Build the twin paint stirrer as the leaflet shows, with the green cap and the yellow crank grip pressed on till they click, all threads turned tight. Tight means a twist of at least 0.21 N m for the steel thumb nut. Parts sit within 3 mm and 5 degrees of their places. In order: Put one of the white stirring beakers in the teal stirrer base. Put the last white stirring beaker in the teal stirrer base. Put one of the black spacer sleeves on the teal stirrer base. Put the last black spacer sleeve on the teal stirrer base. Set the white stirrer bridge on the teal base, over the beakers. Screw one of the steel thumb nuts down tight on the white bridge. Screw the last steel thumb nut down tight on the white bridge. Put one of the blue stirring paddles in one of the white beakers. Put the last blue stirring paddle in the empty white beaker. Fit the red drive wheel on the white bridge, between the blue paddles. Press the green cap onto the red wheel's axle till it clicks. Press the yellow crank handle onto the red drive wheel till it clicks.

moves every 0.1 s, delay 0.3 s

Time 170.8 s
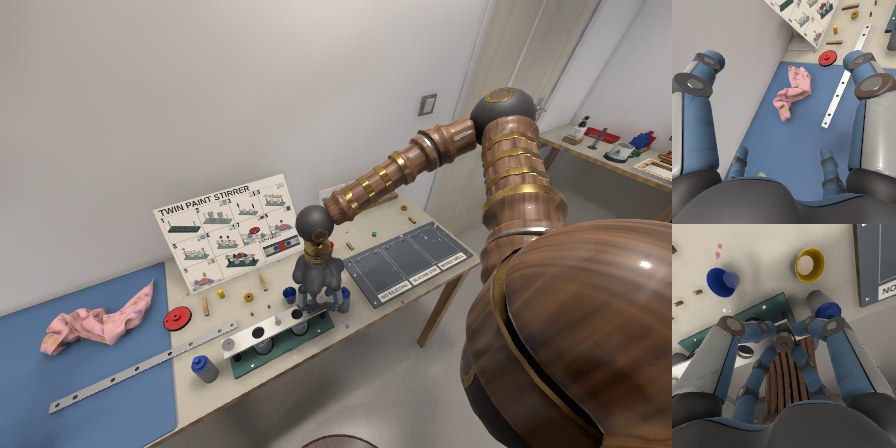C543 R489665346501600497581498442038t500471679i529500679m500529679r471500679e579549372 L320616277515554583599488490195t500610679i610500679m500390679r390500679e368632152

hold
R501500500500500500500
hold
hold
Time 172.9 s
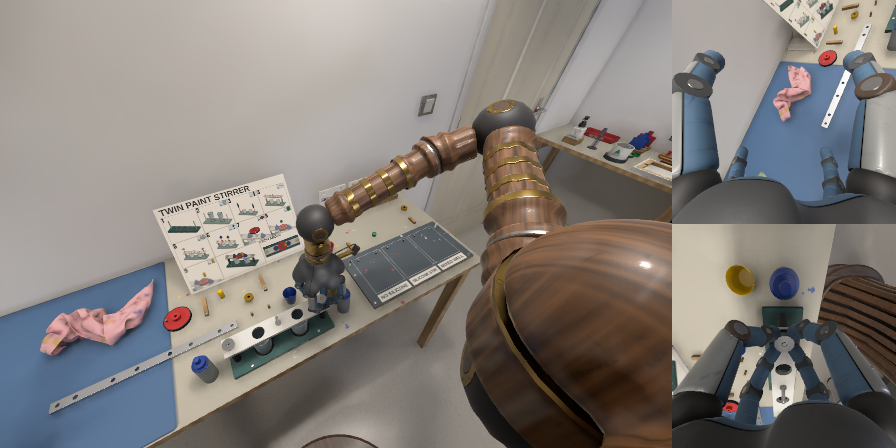C543 R489665346501600497465497406022t500479678i521499679m501521679r479501678e582554372 L320616277515554583599488490195t500610679i610500679m500390679r390500679e368632152

R501499499501548498500
R501499499501548498500e501508501
R501499499500548499500
R501499500500548499500t500512494i483503490m498483491r515498492e503508500
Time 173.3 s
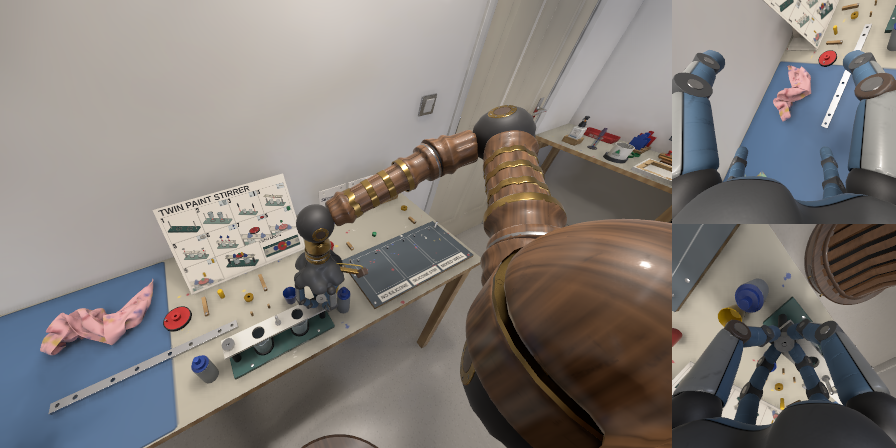C543 R490665346501600497411499454022t500479678i521498679m501521678r480502678e584557372 L320616277515554583599488490195t500610679i610500679m500390679r390500679e368632152

R502499500500548498500
R501499499500548498500
R501499499501548498500e502510500
R501499500501548499500
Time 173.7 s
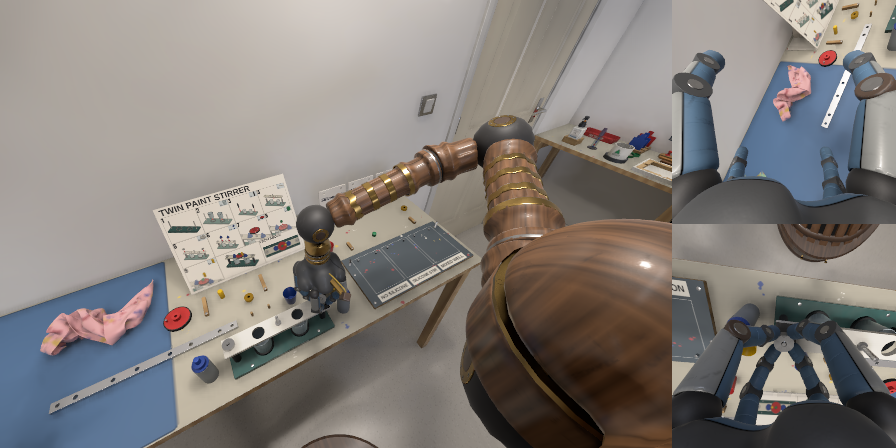C543 R490666346501600497403501525022t500479678i521498679m501521678r480501678e585562371 L320617277515554583599488490195t500610679i610500679m500390679r390500679e368633152

R501499500500548499500e502509499
R502499500500548499500
R502499499500548498500
R501499499500548498500e502510500
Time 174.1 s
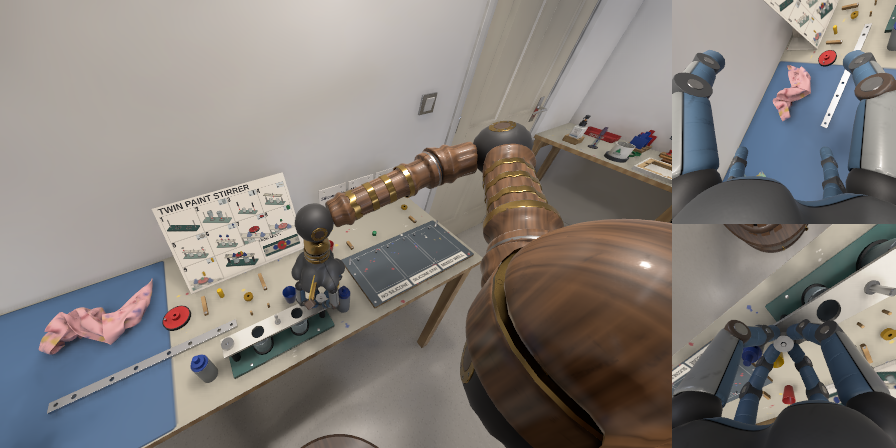C543 R490664346501600498445503583022t500479679i521498678m500520678r479500679e586564371 L320615277515554583599488490195t500610679i610500679m500390679r390500679e367632152

R501499499500548499500
R501499499501548499500e501510499
R502499499501548498500t500513493i485503492m499484492r517499491
R501499499500539499500
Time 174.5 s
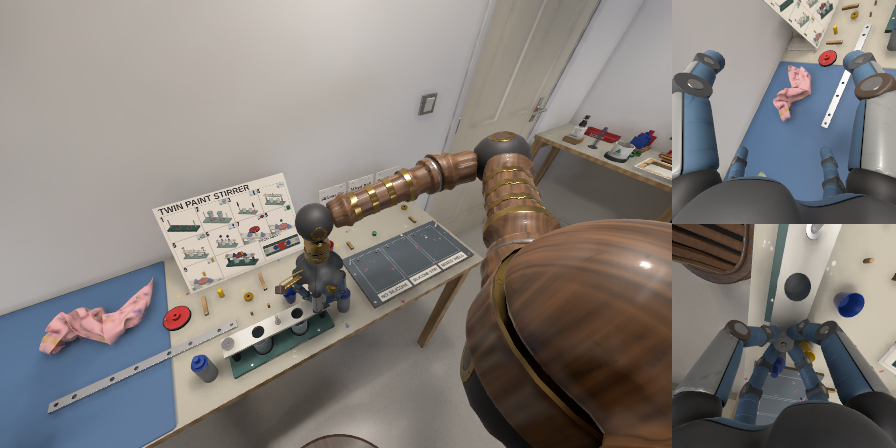C543 R490664346501600497515503599022t500479679i521498678m500520678r479500679e588569371 L320616277515554583599488490195t500610679i610500679m500390679r390500679e368632152

R501499500500520500500
hold
hold
R502499499500496500500t500510495i488502494m500486493r514500493e498495501
